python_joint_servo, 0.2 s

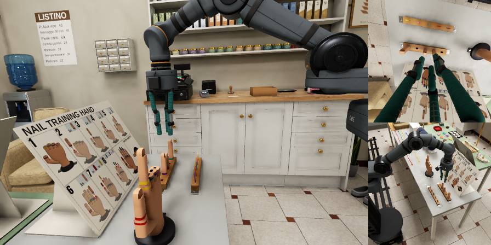R joints 9 -4 48 69 -20 75 -88, 670 -67 932, -1 1 -100, -87 48 1, 29. Torso joints 760. Base. Camera 409 575 1127, 28 -93 -24, -96 -28 -4
arm.servo_j([0.159, -0.062, 0.842, 1.204, -0.357, 1.307, -1.532])
arm.gripper.move(0.029)
torso.move(0.760)
base.move(0.000, 0.000, 0.000)

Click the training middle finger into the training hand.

arm.servo_j([0.216, -0.044, 0.932, 1.088, -0.367, 1.328, -1.656])
